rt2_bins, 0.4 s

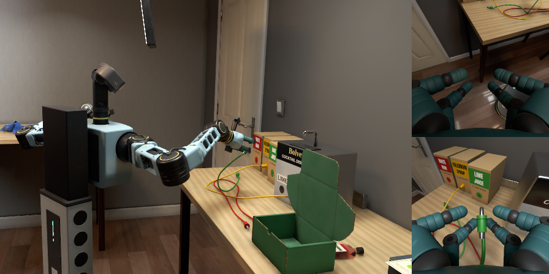R 474 -421 207, 92 0 -40, 0 -100 0, 32, tips 19 -24 109, 19 24 109, -19 16 132, -19 -11 132. L 351 282 154, 50 -65 -57, -79 -61 0, 34, tips 19 25 110, 19 -25 109, -19 -21 131, -19 21 131. Base. Camera -847 -1389 546, 73 66 -18, 68 -74 4

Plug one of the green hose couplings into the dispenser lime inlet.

0 87 71 127 129 131 101 181 128 128 128 128 128 128 128 128 128 128 128 128 128 128 128 128 128 128 179 128 128 128 128 128 128 128 128 128 128 128 128 128 128 128
